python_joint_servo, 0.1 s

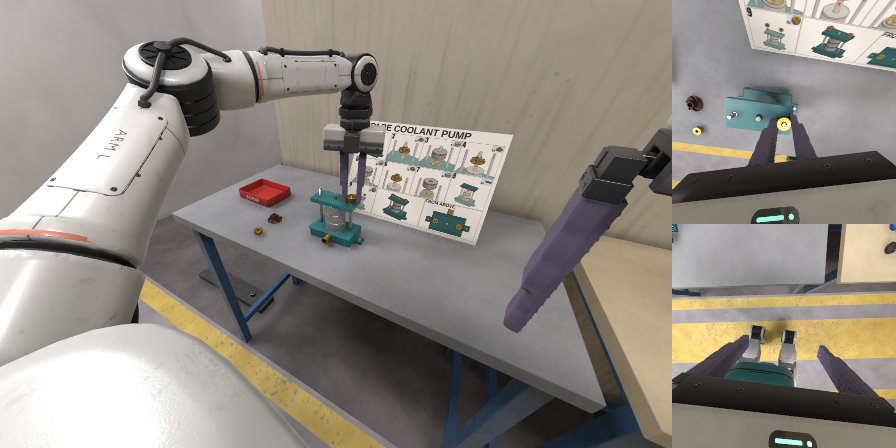R joints 125 24 -80 103 -52 104 -93, 318 -61 243, 0 0 -100, 0 -100 0, 128. L joints -55 143 53 63 120 -91 44, 559 346 139, 0 0 -100, 45 -89 0, 24. Torso joints 279. Base. Camera 138 56 406, 64 52 -57, 63 -78 0
right.servo_j([2.186, 0.412, -1.394, 1.789, -0.907, 1.821, -1.626])
right.gripper.move(0.128)
left.servo_j([-0.956, 2.493, 0.924, 1.097, 2.101, -1.589, 0.760])
left.gripper.move(0.024)
torso.move(0.279)
base.move(0.000, 0.000, 0.000)

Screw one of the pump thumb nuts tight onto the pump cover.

left.servo_j([-0.978, 2.479, 0.973, 1.098, 2.066, -1.608, 0.300])
left.gripper.move(0.014)
